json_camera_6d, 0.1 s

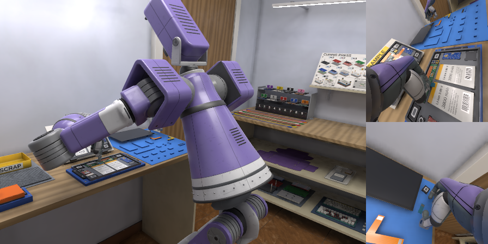R -166 51 1683, -9 97 22, -61 -23 76, 22, tips 17 21 106, 17 73 108, 6 43 74, -10 40 65. L -368 161 1174, -5 96 26, 4 26 -96, 0, tips 21 -44 80, 17 -50 125, 7 -43 74, -10 -40 66. Base. Camera 1316, 5 -97 -25
{"right": {"position": [-0.166, 0.051, 1.683], "rotation": [-0.788, 0.064, -0.612, -0.609, -0.228, 0.760], "gripper": 0.022, "thumb": [0.017, 0.021, 0.106], "index": [0.017, 0.073, 0.108], "middle": [0.006, 0.043, 0.074], "ring": [-0.010, 0.040, 0.065]}, "left": {"position": [-0.368, 0.161, 1.174], "rotation": [0.998, 0.038, 0.056, 0.044, 0.260, -0.965], "gripper": 0.000, "thumb": [0.021, -0.044, 0.080], "index": [0.017, -0.050, 0.125], "middle": [0.007, -0.043, 0.074], "ring": [-0.010, -0.040, 0.066]}, "base": [0.000, 0.000, 0.000]}

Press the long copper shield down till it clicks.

{"right": {"position": [-0.166, 0.051, 1.684], "rotation": [-0.788, 0.064, -0.612, -0.609, -0.228, 0.760], "gripper": 0.022, "thumb": [0.016, 0.021, 0.106], "index": [0.017, 0.073, 0.107], "middle": [0.006, 0.043, 0.074], "ring": [-0.010, 0.040, 0.066]}, "left": {"position": [-0.371, 0.150, 1.175], "rotation": [0.998, 0.038, 0.056, 0.044, 0.260, -0.965], "gripper": 0.000, "thumb": [0.022, -0.044, 0.080], "index": [0.017, -0.047, 0.124], "middle": [0.007, -0.043, 0.074], "ring": [-0.009, -0.041, 0.066]}, "base": [0.000, 0.000, 0.000]}
